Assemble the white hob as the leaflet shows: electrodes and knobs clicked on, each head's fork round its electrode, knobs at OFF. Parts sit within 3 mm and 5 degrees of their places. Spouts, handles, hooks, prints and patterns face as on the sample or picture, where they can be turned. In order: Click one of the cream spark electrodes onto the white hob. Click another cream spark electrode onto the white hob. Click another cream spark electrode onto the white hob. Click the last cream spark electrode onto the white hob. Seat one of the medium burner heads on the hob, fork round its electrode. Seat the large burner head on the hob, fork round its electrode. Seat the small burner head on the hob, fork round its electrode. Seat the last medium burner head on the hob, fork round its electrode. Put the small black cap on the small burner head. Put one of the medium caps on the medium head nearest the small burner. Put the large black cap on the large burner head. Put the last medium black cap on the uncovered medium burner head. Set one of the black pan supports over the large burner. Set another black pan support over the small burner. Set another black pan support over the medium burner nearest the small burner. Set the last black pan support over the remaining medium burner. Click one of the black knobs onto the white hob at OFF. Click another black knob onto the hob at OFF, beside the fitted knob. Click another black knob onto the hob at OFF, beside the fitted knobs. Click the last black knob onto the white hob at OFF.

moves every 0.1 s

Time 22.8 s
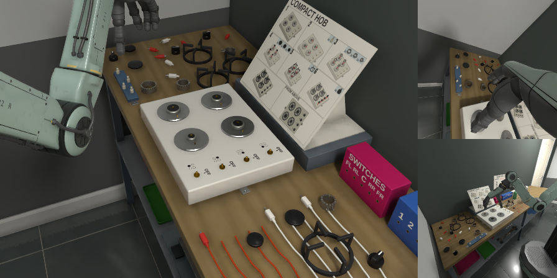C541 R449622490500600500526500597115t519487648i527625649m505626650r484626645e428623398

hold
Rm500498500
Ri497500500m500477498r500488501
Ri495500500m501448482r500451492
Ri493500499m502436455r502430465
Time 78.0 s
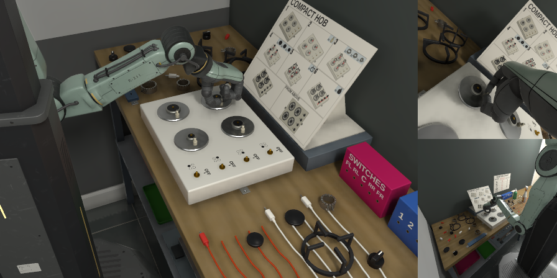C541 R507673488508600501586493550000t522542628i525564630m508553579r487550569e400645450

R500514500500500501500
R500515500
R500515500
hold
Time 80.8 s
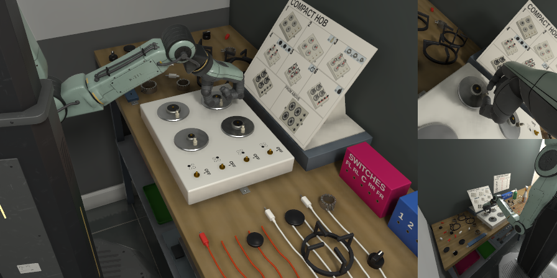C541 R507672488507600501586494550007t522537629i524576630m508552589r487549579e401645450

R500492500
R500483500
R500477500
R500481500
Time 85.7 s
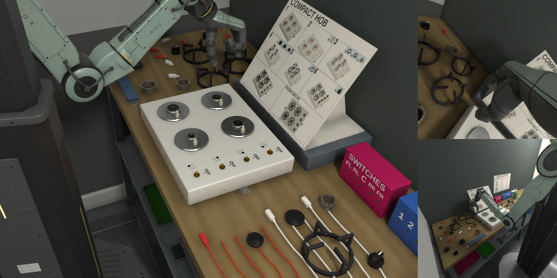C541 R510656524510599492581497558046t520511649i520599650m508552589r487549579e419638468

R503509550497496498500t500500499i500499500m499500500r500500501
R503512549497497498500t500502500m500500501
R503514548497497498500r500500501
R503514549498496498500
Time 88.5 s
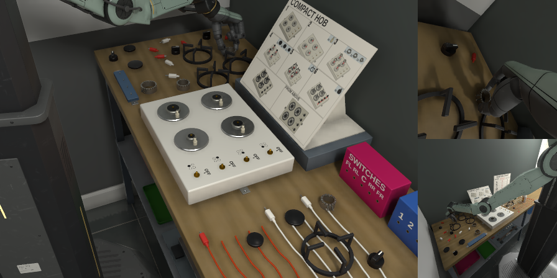C541 R516682588521595479571500571023t519527650i520584651m508553590r487549580e434609509

Rt501508498i501491498m500500496r500500497
Rt502513497i502487497r500500496
Rt502513497m500500496
Rt502515497i502486497m500500496r500500497
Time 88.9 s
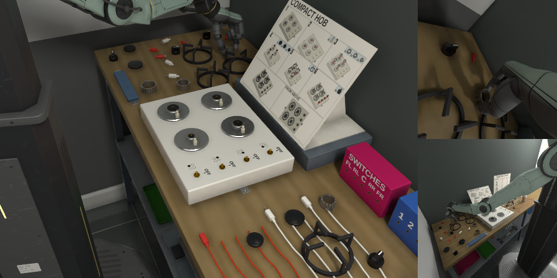C541 R516682588521595479571500571022t519527649i520583650m508553585r487549576e434609509

Rm500500496r500500497
Rm500500496r500500497
Rm500500496r500501497
Rm500500496r500501497
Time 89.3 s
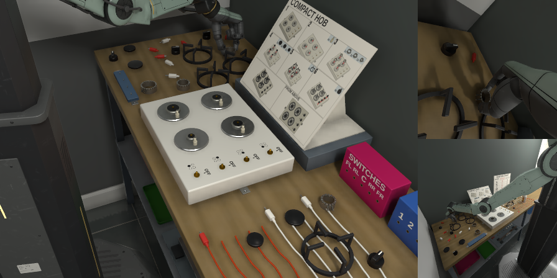C541 R516682588521595479571500571022t520527649i520583650m508553580r487549572e434609509

R499501500
R499498500m500501497r500501497
R500493499
R500482500
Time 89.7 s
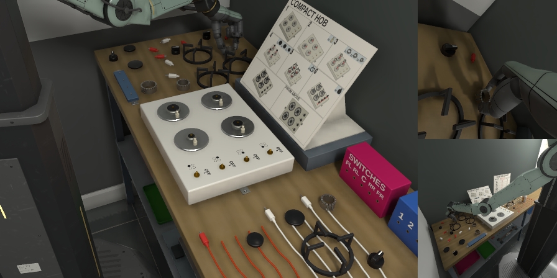C541 R516681587521595479571500571022t520527649i520583650m508554577r487550569e434610508

R500472500t501514497r500501498
R500468500
R500468500
R500469500
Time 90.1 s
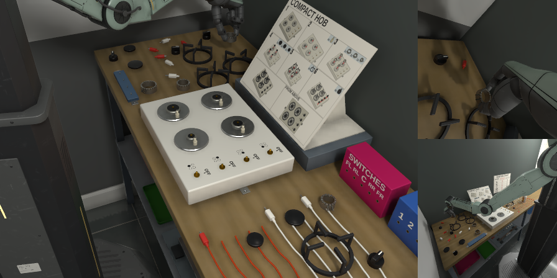C541 R516668587521596479571500571022t520527649i520583650m508554576r487551567e433612507

R500469500
R500468500
R500467500
R500468500
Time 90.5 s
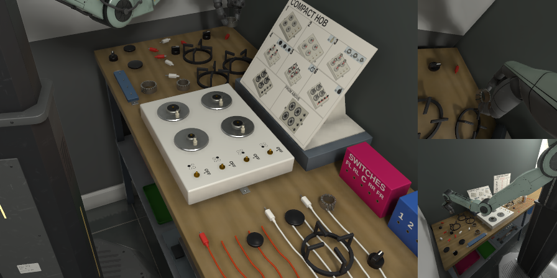C541 R516652587521596479571500571022t520527649i520583650m508554576r487551567e434610508

R500468501
R500468501
R500469500
R500469500
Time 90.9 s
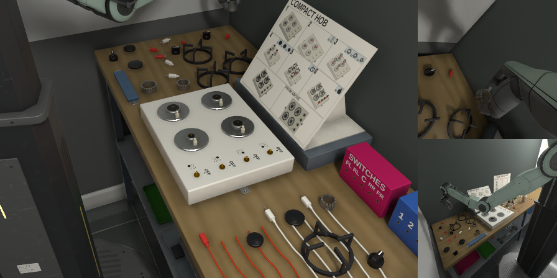C541 R516638588521596479571500571022t520527649i520583650m508554576r487551567e435607510

R500471500
R500479500
R500488500
R500495500
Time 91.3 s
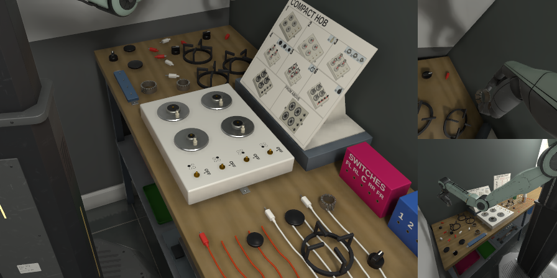C541 R516630588521596479571500571022t520527649i520583650m508554576r487551567e437604512

hold
hold
hold
B495500500
B486500500
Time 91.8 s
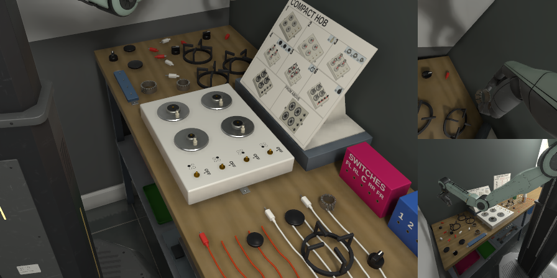C541 R516630587521595478571500570022t520527649i520583650m508554576r487551567e437604511

B476500500
B467500500
B459500500
B453500501
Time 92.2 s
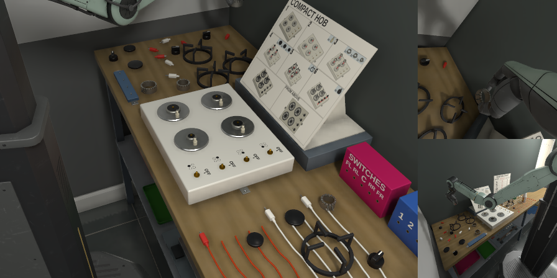C541 R519630571521595479571500570022t520527649i520583650m508554576r487551567e439604498

B448500501
B444500500
B442500500
B442500500
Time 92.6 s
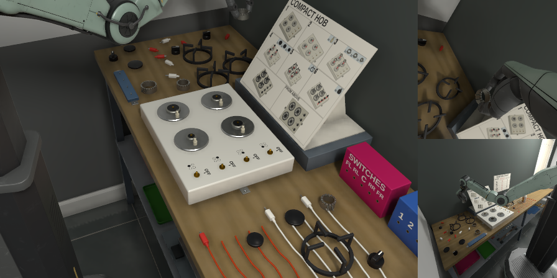C541 R522630546521595479571500571022t520527649i520583650m508554576r487551567e442604473

B443500500
B446500500
B450500501
B456500501
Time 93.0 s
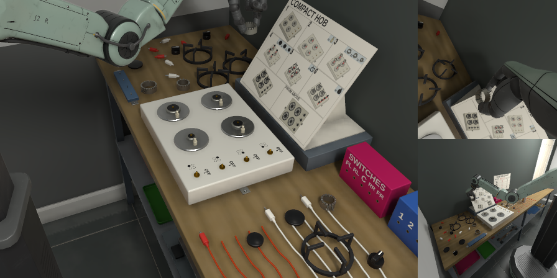C541 R526630525521596479571500571022t520527649i520583650m508554576r487551567e446604449

B464500500
B473500500
B482500500
B491500500
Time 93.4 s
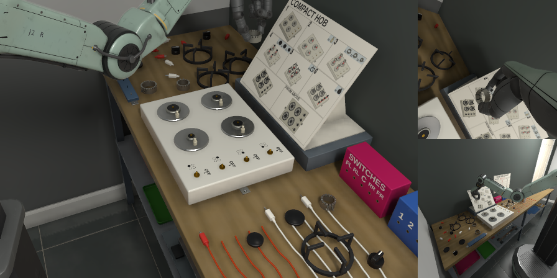C541 R527630512521596479571500571022t520527649i520583650m508554576r487551567e448604437

hold
hold
hold
hold
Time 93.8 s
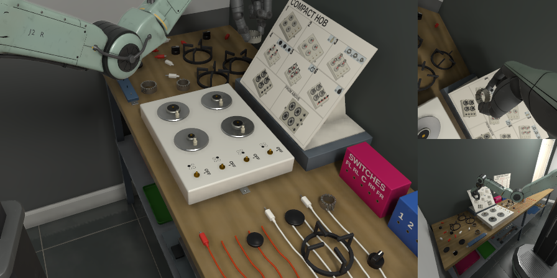C541 R527630512521595479571500571022t520527649i520583650m508554576r487551567e448604436

Rt500514497i502485496m500500499
hold
hold
hold
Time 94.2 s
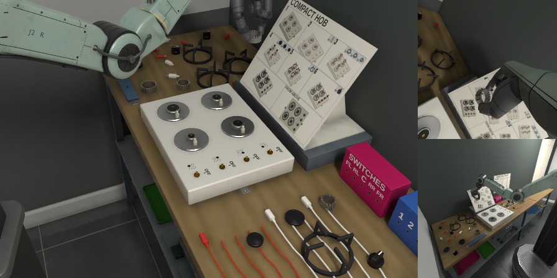C541 R527630512521595479571500571022t519527649i520583650m508554575r487551567e448604436

hold
R499500499500499500500
R499501499500498500500
R497503498500494500500
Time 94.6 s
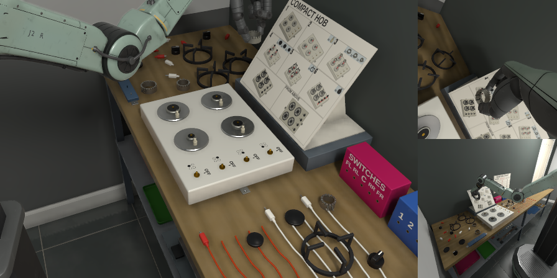C541 R527630512521595479569500573022t519527649i520583650m508554575r487551567e448605436

R495505497500489500500
R493507495500485500500
R492509494500483500500
R492510493500482500500
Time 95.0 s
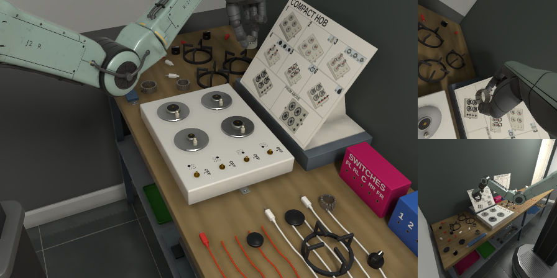C541 R524634510526595485550500587022t519527649i520583650m508554575r487551567e447610431

R492510493500481501500
R492509494500481501500
R493509494500482500500
R492510494500482500500
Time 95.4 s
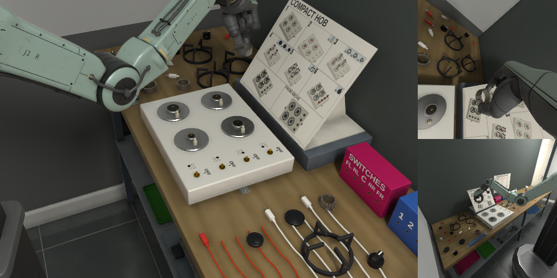C541 R521638508529595492526500597022t519527649i520583650m508554575r487551567e447615425

R493509493500481501500
R493509493500481501500
R493510493500482501500
R492510494500482501500
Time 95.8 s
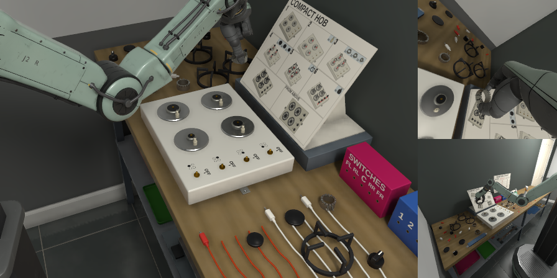C541 R518642505530595500497500600022t519527649i520583650m508554575r487551567e448618420

R492509494500481501500
R493509494500481501500
R493509494500482500500
R493509494500482500500
